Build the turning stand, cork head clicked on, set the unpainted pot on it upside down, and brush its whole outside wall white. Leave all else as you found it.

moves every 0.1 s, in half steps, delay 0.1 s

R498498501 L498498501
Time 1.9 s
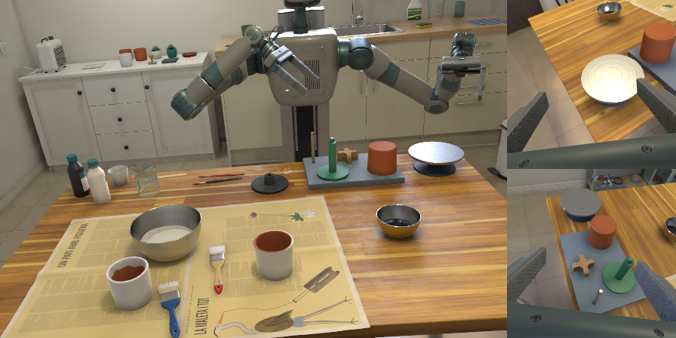C526 R544611638570564468457501410128e431620653 L672633636466555424410503543128e693667734

R497494503 L498494501
R497486503e500488500 L498484501e500486500
R498470504e500474500 L498470504e500472500
R500454503e500458500 L498454504e500456500
R500442503e502446499 L498442504e503446497
R498436501e503442497 L498434501e506440495
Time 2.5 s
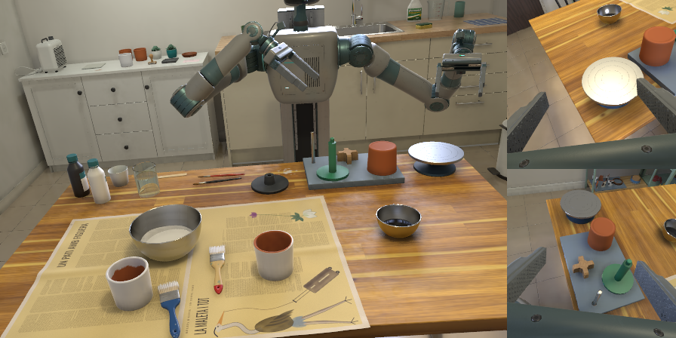C526 R544606638570564468457501410128e431614652 L672628636466555424410502543128e694660734

R498436501e503442497 L498434501e506440495
R497440503e502446499 L498440501e503444497
R498444504e500448500 L500444503e500446500
R498446504e498448501 L498444504e498448501
R498446504e498448501 L498446504e498448501
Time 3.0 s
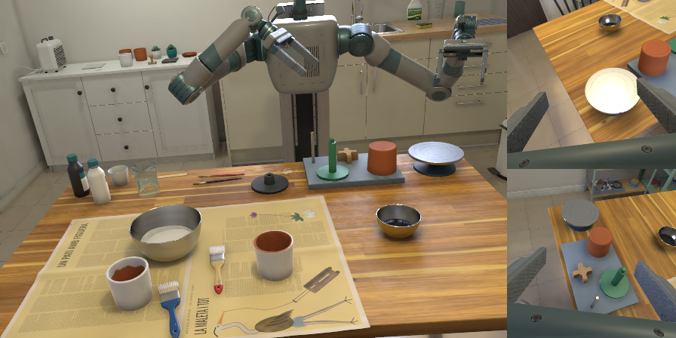C526 R544594638569564468457501410128e431604652 L673616636466555424410503543128e694650733

R498448501e500450500 L497446503e500448500
R498448501e500452500 L498448501e500450500
R498448501e500452500 L498446501e500448500
R497446503e500450500 L498446501e500448500
R498446504e500450500 L498444504e500448500
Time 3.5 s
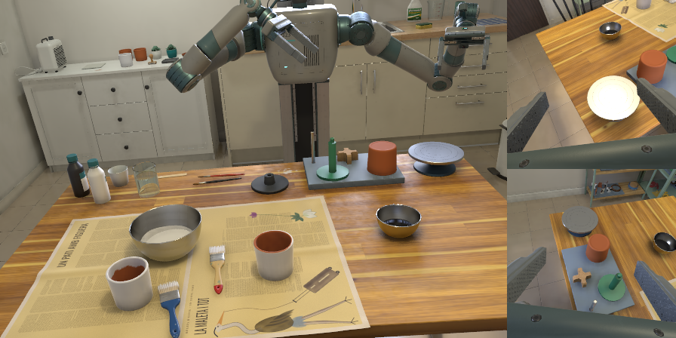C526 R544582637569564468457501410128e431591652 L673604636466555424410502543128e694637733

R498448504e500452500 L498448504e498450501
R498456504e500458503 L498456504e494456502
R498470501e498472504 L498470501e493470504
Le495484504
hold
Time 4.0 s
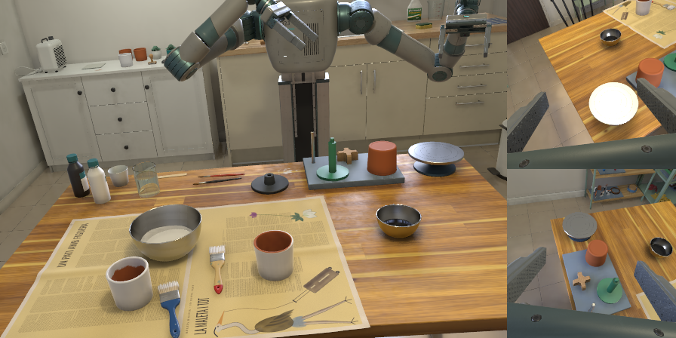C526 R544573638569564468457501410128e431582653 L673595636466555424410502543128e693629734

hold
R498498504
hold
hold
R457512494503514500460 L462520485506502511460
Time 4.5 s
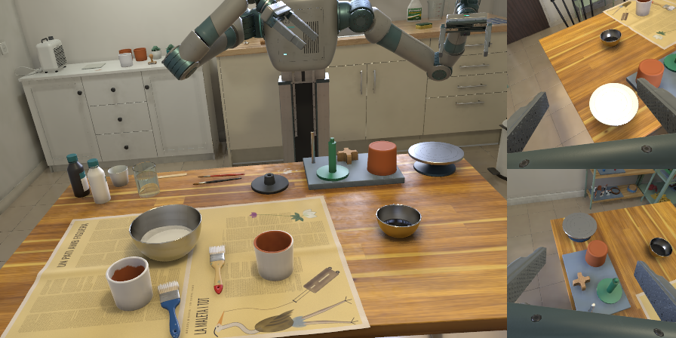C526 R544573638569564468457501410128e431582653 L673595636466555424410502543128e693628734

R413526486507528502460 L426542467514506520460
R377538480510538502460 L394556453519508526460
R366542478510542502460 L384552453519510526460
R367544477510542502464 L379546457519510526470
R370542477510542502500 L376542460519512523500
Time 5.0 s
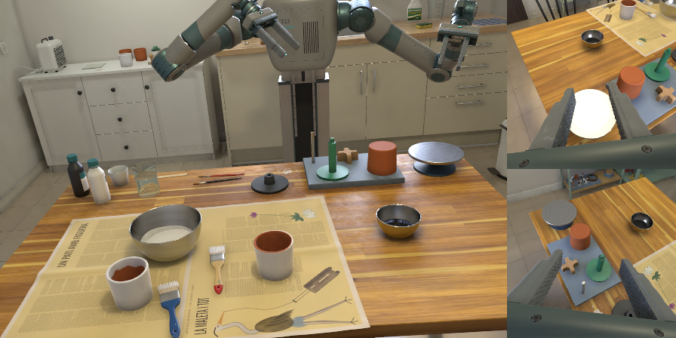C526 R521581633559567456436505423053e414586666 L653605627453557433413483547044e693629729

R371542479511542504500 L374536464518512522500
R370542480511542504500 L370530467518514519500
R368542481509542505500 L366524473518514516500
R368542481508542504500 L364520477518514516500
R368544481510542502500 L364514482519514513500
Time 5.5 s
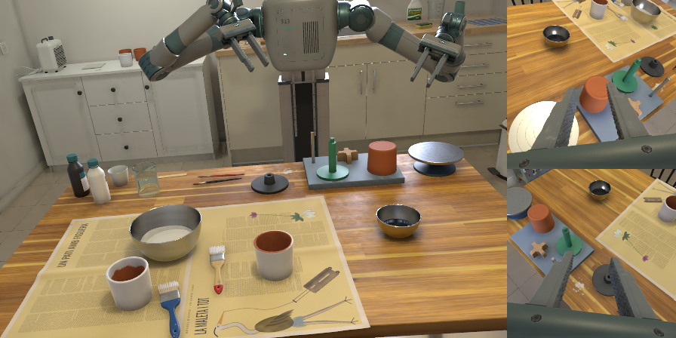C526 R494590628542572445416509447052e399589685 L626613619439558446422464551044e695626717

R368544481510542502500 L362510489517516512500
R368542481511542504500 L361506495516516507500e487480396
R368542481511542504500 L364504501515518506500e471494389
R367542483511542504500 L363502507514518504500e453506383
R368544484511542504500 L362500512515518503500e438514380
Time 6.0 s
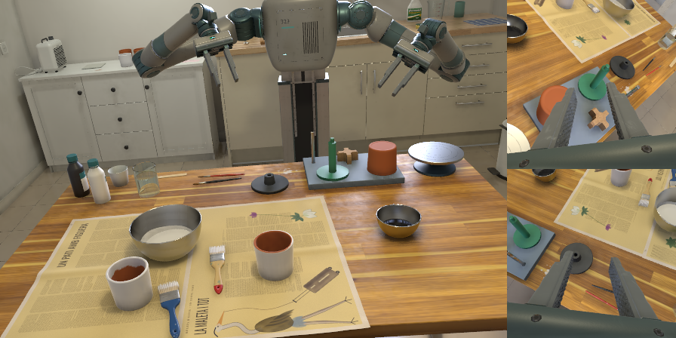C526 R469599623525577441404510472052e391589700 L600615617431560460429454554044e693622700

R368542484509542505500 L363498519514518499500e425518378
R369542486509542505500 L364496527513518497500e411518376
R369542486508542504500 L367498534512518493500e405516379
R369542486510542502500 L371500539511516491500e395512382
R369542486510542502500 L375502546511516488500e389506387
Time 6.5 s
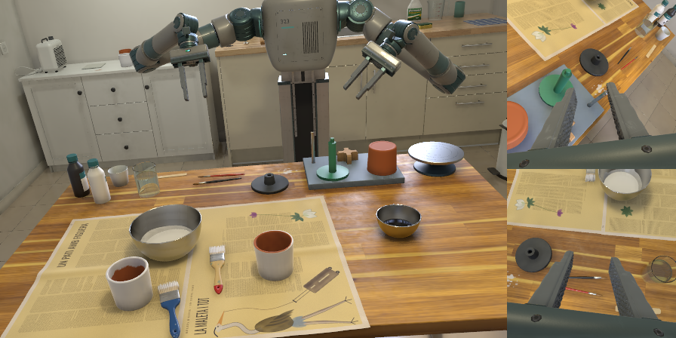C526 R441608619505582443400509503052e385588714 L571615621428565476435450557044e678625675

R369542486509542505500 L378504554510516484500e380500392
R371542487509542505500 L383510563509516480500
R372540489509544505500 L388516569507516476500
R373540488511542504500 L398526574504514471500
R373542488511542504500 L409534578500514466500e379452410
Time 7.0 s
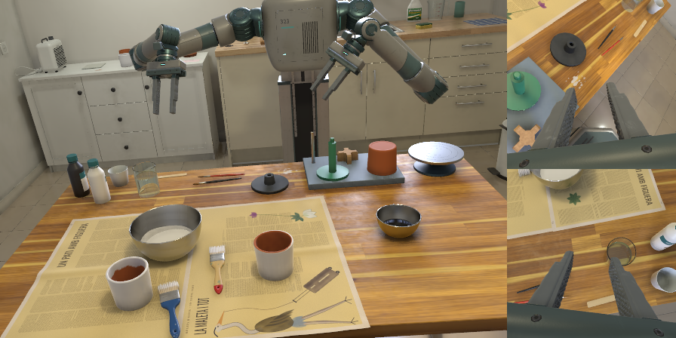C526 R413618616487586451406505534052e383587720 L545618633436576489435454561044e653625651

R373542488509542505500 L429544577495510460500e396424412
R380538490508540504500 L452552571491508458500e414408421
R418524495505528503500 L479558559488502458500e419414437
L500560544486500457500e430424449
L521558529481496458500e437428458
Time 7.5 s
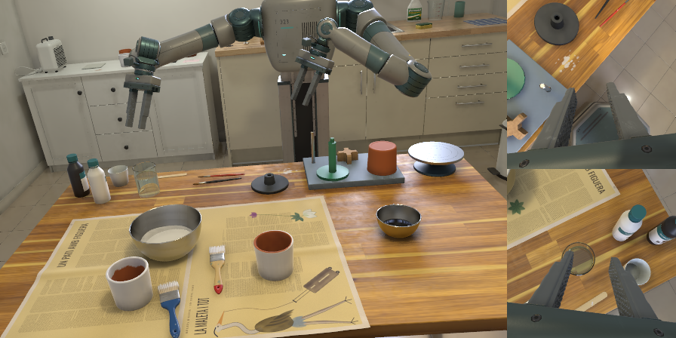C526 R388626613473589462419500559052e384589718 L532630648463592487428481566044e627608631

R503496500 L534552516481496461500e449436467
L529534507486496473500e467456478
hold
hold
L504498502
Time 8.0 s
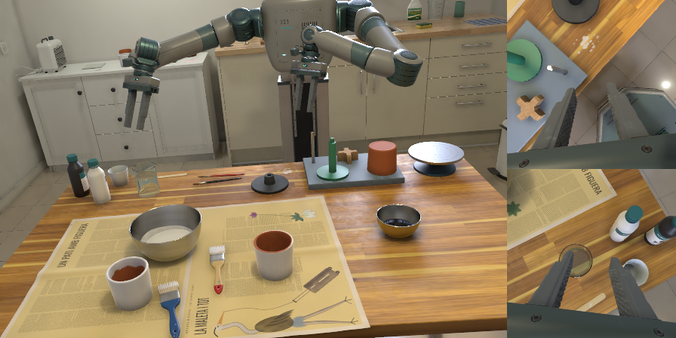C526 R388626613473588462419500559052e384589717 L537637650481596477424500566044e620599627

hold
R503496503
hold
R503496503 L503498503
R504494505 L504498505
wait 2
